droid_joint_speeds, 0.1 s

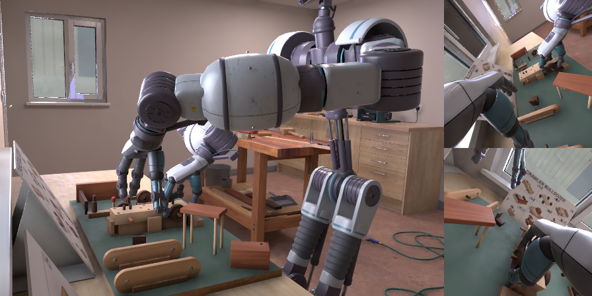R joints 59 28 -76 115 10 -89 77, 601 45 77, 12 -1 -99, 99 0 12, 34, tips 21 20 153, 22 94 155, 9 56 79. L joints 88 48 -84 76 115 -63 -62, 766 249 189, 1 -1 -100, -17 99 -1, 119, tips 21 14 152, 30 -130 154, 6 -130 154. Torso joints 546. Base. Camera 1010 1079 437, -46 -87 -15, -89 46 3

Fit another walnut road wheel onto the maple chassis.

[0.09, -0.06, 0.12, 0.12, 0.13, -0.22, -0.08, 0.64, 0.000, -0.022, 0.000, 0.000, 0.033, -0.001, 0.000, -0.011, 0.040, 0.00, 0.00, 0.00, 0.00, 0.00, 0.00, 0.00, 0.00, 0.000, 0.000, 0.000, 0.000, 0.000, 0.000, 0.000, 0.000, 0.000, 0.000, 0.000, 0.000, 0.00]
